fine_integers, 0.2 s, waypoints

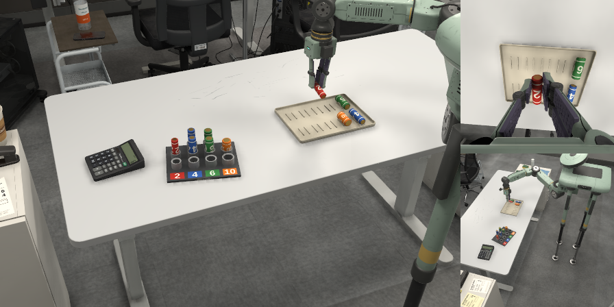R 771 92 125, -3 3 -100, 7 -100 -4, 19. Base. Camera -512 848 956, 75 -27 -61, -35 -94 -1
77102,9176,12528,-31046,-1085,448,1917,0,0,0

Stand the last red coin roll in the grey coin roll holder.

74865,14127,13725,-30653,-1651,-1697,1029,-14,18,0
